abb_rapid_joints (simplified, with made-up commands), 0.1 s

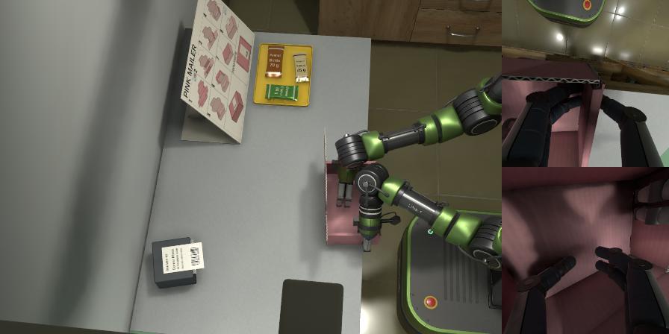R joints -21 12 76 -12 -93 -68, 508 -16 28, 2 46 -89, 1 89 46, 28, tips 0 -22 144, 12 23 147, -12 22 147. L joints -29 7 81 -41 -112 -64, 441 109 29, 0 12 -99, -8 99 12, 3, tips 0 11 142, 12 -9 142, -12 -9 142. Torso joints 697. Base. Camera 595 726 1831, 10 -41 -91, -99 -11 -6
T_ROB_R: MoveAbsJ [-21.2,12.4,76.4,-11.8,-93.3,-67.8], v10, fine, tool0;
T_ROB_R: g_MoveTo 27.5;
T_ROB_R: Set_thumb [0.0,-22.4,144.2];
T_ROB_R: Set_index [11.5,22.6,146.8];
T_ROB_R: Set_middle [-11.5,21.9,146.5];
T_ROB_L: MoveAbsJ [-29.3,7.0,80.8,-40.8,-112.0,-63.6], v10, fine, tool0;
T_ROB_L: g_MoveTo 2.9;
T_ROB_L: Set_thumb [0.0,11.0,142.3];
T_ROB_L: Set_index [11.5,-9.0,142.1];
T_ROB_L: Set_middle [-11.5,-9.0,142.0];
Set_torso [696.8];
Set_base [0.0,0.0,0.0];

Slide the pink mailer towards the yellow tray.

T_ROB_R: MoveAbsJ [-20.9,12.3,74.6,-10.7,-92.0,-67.8], v150, fine, tool0;
T_ROB_R: g_MoveTo 55.8;
T_ROB_R: Set_thumb [0.0,-50.5,148.2];
T_ROB_R: Set_index [11.5,22.4,147.4];
T_ROB_R: Set_middle [-11.5,22.6,145.9];
T_ROB_L: MoveAbsJ [-29.6,6.8,81.7,-41.0,-112.7,-63.8], v50, fine, tool0;
T_ROB_L: g_MoveTo 0.0;
T_ROB_L: Set_thumb [0.0,-11.1,131.2];
T_ROB_L: Set_index [11.5,5.0,137.0];
T_ROB_L: Set_middle [-11.5,5.1,136.8];
Set_torso [694.4];
Set_base [-0.1,0.0,0.0];
